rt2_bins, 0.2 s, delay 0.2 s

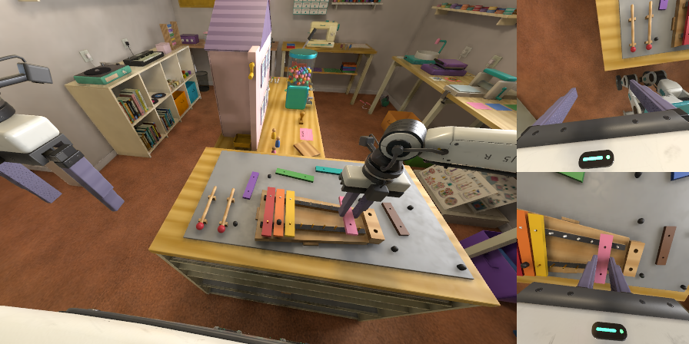R 444 -218 86, 0 0 -100, -1 -100 0, 27. L 293 373 259, 0 0 -100, 0 -100 0, 128. Base. Head 8 47. Camera 149 11 534, 68 9 -73, 13 -99 0

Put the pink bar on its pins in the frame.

0 128 128 122 128 128 128 255 128 128 128 128 128 128 0 128 128 128 128 128
